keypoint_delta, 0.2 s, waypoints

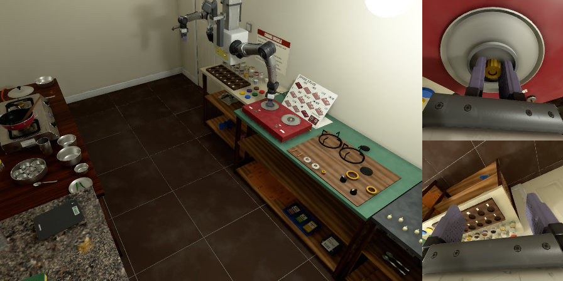R -283 1027 2908, 0 100 0, -24 0 97, 94. L 484 1284 2072, 0 100 0, -33 0 -94, 24. Base. Camera 2165, -1 63 78, 100 1 0

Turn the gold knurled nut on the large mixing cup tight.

R500500500501500500499500500 L501499500493501484505501515 B500500500
